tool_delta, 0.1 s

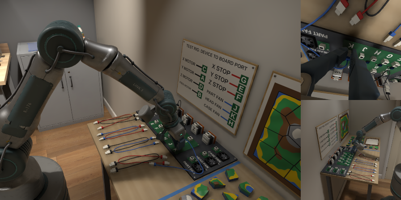R 147 589 665, 32 93 19, -47 -2 88, 10. Base. Camera 628, 2 49 87, 100 -5 0

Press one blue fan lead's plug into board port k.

R500500498500499500515 B500500500
